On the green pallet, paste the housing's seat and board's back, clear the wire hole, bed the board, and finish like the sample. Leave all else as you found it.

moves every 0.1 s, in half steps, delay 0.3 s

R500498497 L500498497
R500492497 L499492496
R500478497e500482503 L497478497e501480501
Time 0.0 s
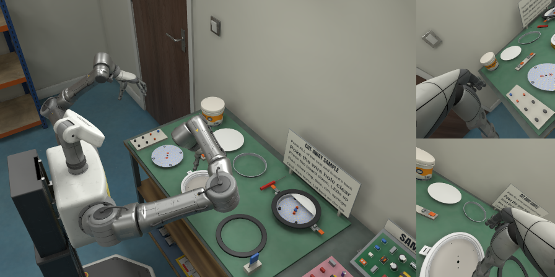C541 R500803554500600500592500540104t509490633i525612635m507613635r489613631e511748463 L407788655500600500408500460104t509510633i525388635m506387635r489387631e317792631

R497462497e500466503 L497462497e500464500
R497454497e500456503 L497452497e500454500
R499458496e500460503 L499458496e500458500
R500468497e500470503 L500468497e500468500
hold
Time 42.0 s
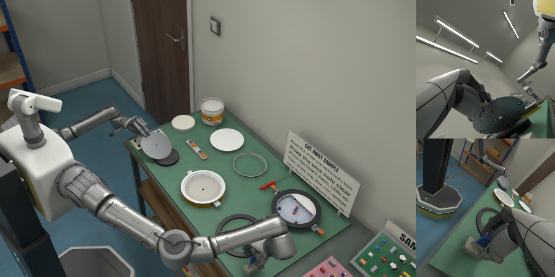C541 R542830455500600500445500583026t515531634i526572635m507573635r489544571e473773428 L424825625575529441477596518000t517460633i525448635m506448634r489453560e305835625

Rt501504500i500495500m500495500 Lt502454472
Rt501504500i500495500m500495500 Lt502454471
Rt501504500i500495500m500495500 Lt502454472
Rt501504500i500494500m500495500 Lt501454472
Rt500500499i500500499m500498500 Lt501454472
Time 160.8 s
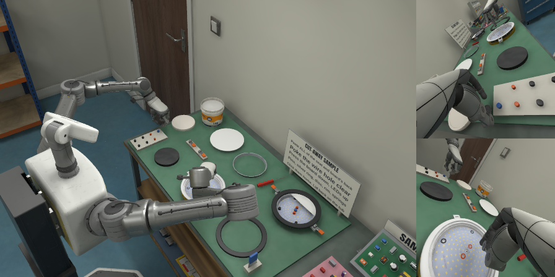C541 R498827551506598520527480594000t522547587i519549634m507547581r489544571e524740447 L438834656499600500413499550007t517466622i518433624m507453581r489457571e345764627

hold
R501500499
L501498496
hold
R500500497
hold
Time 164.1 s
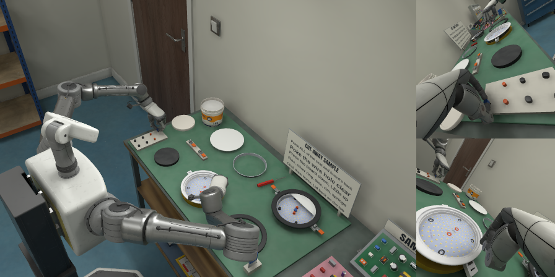C541 R513829535511591539526459588000t522547587i519552635m507547581r489544571e522755417 L435840653503600498414504550000t518461621i519437623m507453572r489456563e341766626

R513504484 L542480435t500493498r500499499e517488503
L546486427t500493498m500499499e520490503
R499498499501500499500 L550488417t500493498e523494503
R499498499 L551492410t500493498e528498503
R499498499 L553494406t500493498e535496504
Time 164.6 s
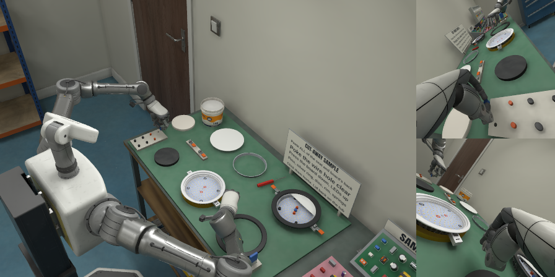C541 R523832523515585551524447582000t522547587i519552635m507547581r489544571e515766399 L441832644503600498414503550000t518461622i519437623m507452568r489454561e341762627

L554496402500500500500t500493498
L554496402t500493497
L556496403t500493497
L554498402t500493497
L554498402t500494498
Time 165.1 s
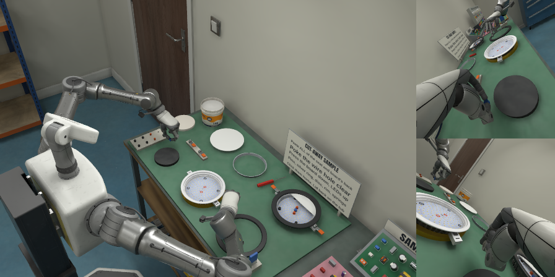C541 R523832523515585551524447581000t522547587i519552635m507547581r489544571e515767398 L455830620502600498413503550001t518461622i519437624m507451568r489454560e349760627

L553498403t499494498
L553496403500500500500t499494498e571512491
L553498403t499493498e578514487
L554496405t499493498e579518482
L553498403t499493498
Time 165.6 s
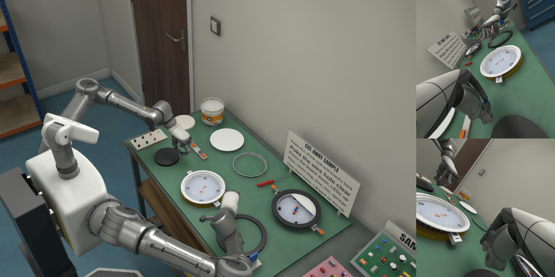C541 R523832523515585551524447581000t522547587i519552635m507547581r489544571e515766398 L470830595502600498413503550001t518461622i519437623m507451568r489454560e364763627

L553498403501502499500t499493498
L550502409t499493497
L544506418t499493497
L535520436t499493497
L524534456t499494498
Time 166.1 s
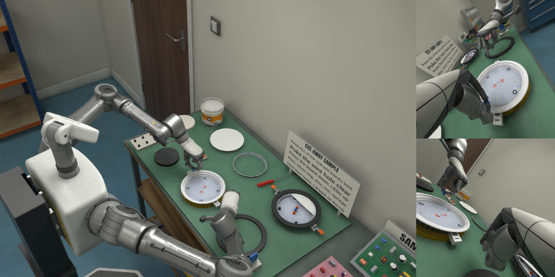C541 R523832523515585551524447581000t522547587i519552635m507547581r489544571e515766398 L485830569501600499414502551001t518461622i519437623m507451568r489454560e385768622

L514538474t499494498
L507532484t499493498
L501518493t499493498
Lt499493498
L497498500t499493498
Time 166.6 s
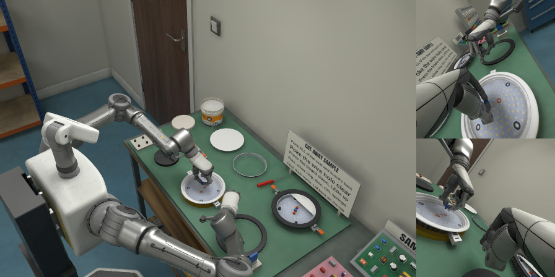C541 R524832523515585551524447581000t522547587i519552635m507547581r489544571e515766398 L495836553501600499414501551001t518461622i519437623m507451568r489454560e398776615

Lt499493497i501507496
Lt499493497
Lt499493498
R496496501 L496498501t499493498i501507497
R494496503 L494498503t499493498
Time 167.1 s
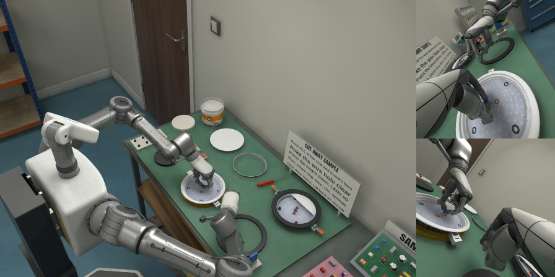C541 R523832523515585551524447581000t522547587i519552635m507547581r489544571e515766398 L495839552502600499414502551001t518461622i519437623m507451568r489454560e399778614

Lt499493497
Lt499493497
Lt499493498
Lt499493498
L499500499t499493498
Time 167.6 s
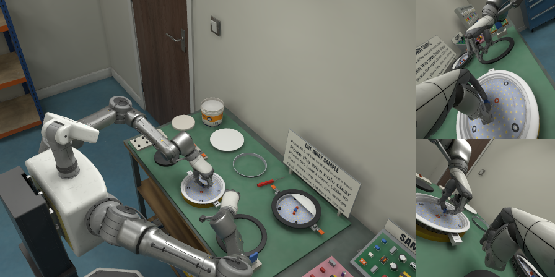C541 R523831523515585551524447581000t522547587i519552635m507547581r489544571e515766399 L495839553502600499414502551001t518461622i519437623m507451568r489454560e398778614

L499504499t499493498
L499506499t499493497
L497506497t499493497
L497504497t499493497
Lt499493498
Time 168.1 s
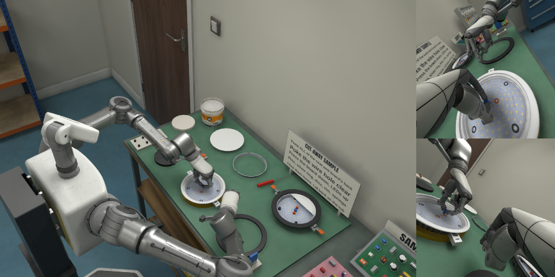C541 R523831523515585551524447581000t522547587i519552635m507547581r489544571e515766399 L495839553502600499414502551001t518461622i519437623m507451568r489454560e399779614

Lt498493498
Lt498493498
Lt498493498
L497500500t498493498
L497502500t498493497
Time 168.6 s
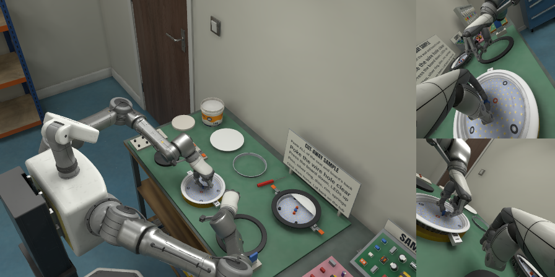C541 R523831523515585551524447581000t522547587i519552635m507547581r489544571e515766399 L495840552502600499414502551001t518461622i519437623m507451568r489454560e399780613

L499504501t498493497
L499504501t498493497
L497504500t498493498
L497504500t498493498
Lt498493498
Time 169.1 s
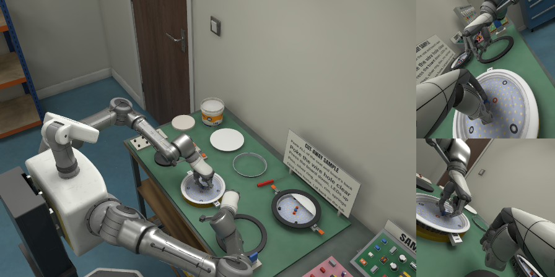C541 R523831523515585551524447581000t522547587i519552635m507547581r489544571e515766399 L495841552502600499414502551001t518461622i519437623m507451568r489454560e399780613

L497500500t498493498
Lt498493497
Lt498493497
Lt498493497
Lt498493498
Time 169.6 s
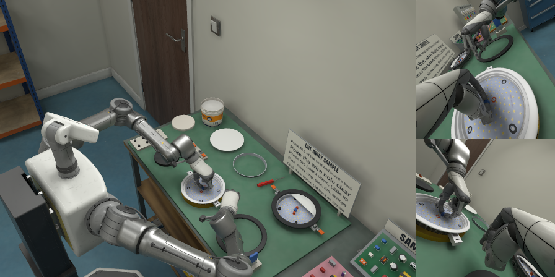C541 R523831523515585551524447581000t522547587i519552635m507547581r489544571e515766399 L495842553502600499414502551001t518461622i519438623m507451568r489454560e399781613

L497500500t498493498
Lt499496499i501503499
Lt500500499i500501500
Lt500501500i500499500
hold
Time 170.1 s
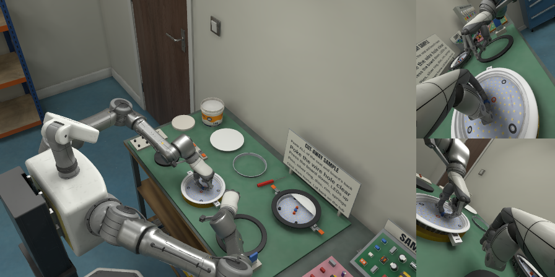C541 R523831523515585551524447581000t522547587i519552635m507547581r489544571e515766399 L495842553502600499414502551001t518462622i519438623m507451568r489454560e399781613

Lt500501500i500499500
Li500499500
Lt500502500i500498500
hold
L497494500m500501504r500501504
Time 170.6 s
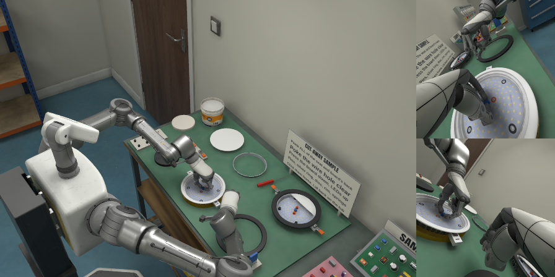C541 R523831523515585551524447581000t522547587i519552635m507547581r489544571e515766399 L495842553502600499414502551003t517463622i519436623m507451568r489454560e399781613

L497486500i500499500m500502507r500501506
L497474500t500501500m500502508r500501506
L497462500m500500507r500501506e503470506
L489452509m500499505r500501505e493460513
L473442524i499499500m500500502r500501503
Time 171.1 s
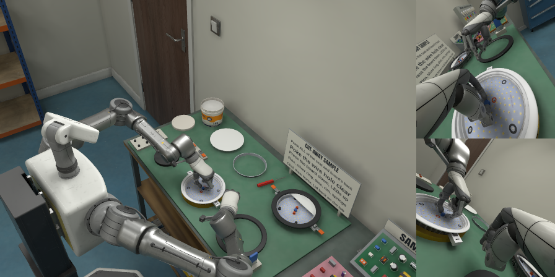C541 R523831523515585551524447581000t522547587i519552635m507547581r489544571e515766399 L495841553502600499414502551005t517465622i519434623m507453572r489455564e399780613

L451448547m500500502
L427462574r500500501
L410476591
L403480599500498503500
L403482599e386454528
